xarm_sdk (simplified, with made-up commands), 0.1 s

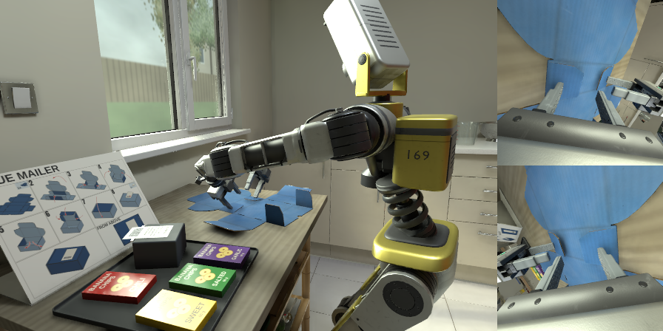R 576 -130 44, 0 66 -75, 0 -75 -66, 65. L 574 -9 43, 0 -66 -75, 0 -75 66, 62. Base. Camera -179 835 403, 61 -77 -20, -79 -62 -3
right.set_servo_cartesian([576.1, -130.4, 43.6, -138.6, 0.0, 0.2])
right.set_gripper_position(498)
left.set_servo_cartesian([574.4, -9.4, 42.6, 138.8, 0.3, 0.0])
left.set_gripper_position(478)
base.move(0.0, 0.0, 0.0)

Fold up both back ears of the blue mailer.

right.set_servo_cartesian([576.3, -155.0, 73.0, -144.7, -0.1, 0.2])
right.set_gripper_position(528)
left.set_servo_cartesian([575.0, 15.8, 72.7, 144.7, 0.1, 0.1])
left.set_gripper_position(523)
base.move(0.1, 0.0, 0.0)
